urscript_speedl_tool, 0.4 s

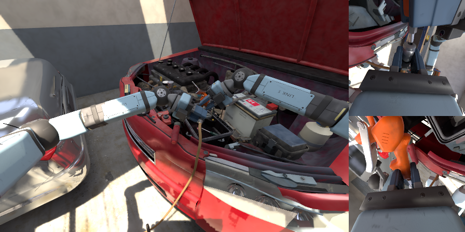R 129 322 529, -68 72 13, 67 69 -29, 19. L 104 325 449, 90 38 -23, 33 -92 -22, 22. Camera 572, 0 58 81, 100 0 0

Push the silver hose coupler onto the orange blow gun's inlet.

speedl(in_tool([0.000, 0.000, 0.000, 0.00, 0.00, 0.00]), a=5) # right
rq_move(254) # right
speedl(in_tool([0.010, 0.003, 0.003, 0.00, 0.00, 0.00]), a=5) # left
rq_move(255) # left
